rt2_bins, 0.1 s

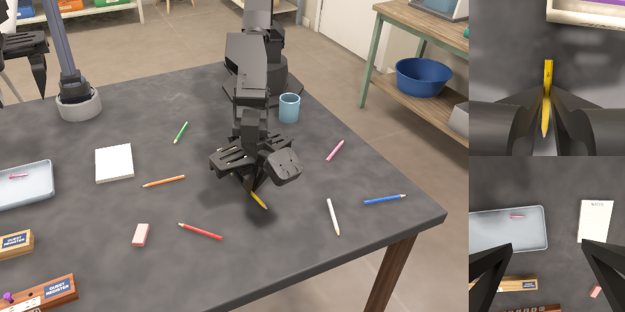R 235 -62 180, -3 3 -100, -3 100 3, 66. L 425 297 12, 0 0 -100, -23 97 1, 6. Camera 904 111 513, -74 24 -63, 32 95 -2

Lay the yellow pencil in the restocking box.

0 128 128 128 128 128 128 0 129 128 143 127 127 135 255
